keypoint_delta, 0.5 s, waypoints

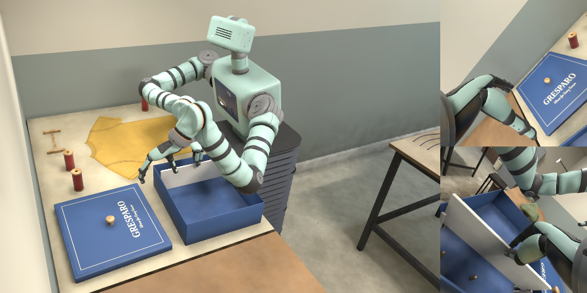R -18 803 1100, 2 100 -9, 41 -9 -91, 0, tips 14 34 103, 14 46 104, 5 38 53. L -118 669 852, 0 100 0, 89 0 45, 81, tips 13 10 103, 18 -89 104, 3 -90 105. Base. Camera 923, 5 55 83, 100 -8 0

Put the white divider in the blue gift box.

R500512500t505526485i507471481m500500500 L499500501501499501502500499 B500501500
